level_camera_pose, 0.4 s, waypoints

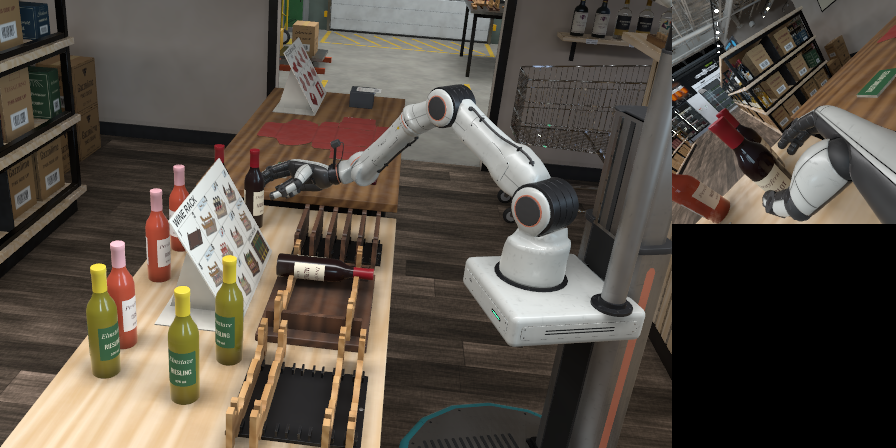R -154 785 1975, -79 37 -49, -52 1 85, 76, tips 22 18 177, 34 115 178, 9 115 178, -14 57 94, -30 56 84. Base. Camera 897, 3 41 91, 100 -6 0
R462696744421537451448501585076t500500500i500500500m500500500r500500500l500500500 B500500500

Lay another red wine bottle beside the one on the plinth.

R454700739421537451448501585061t500515499i500494500m500493500r500500497l501500498
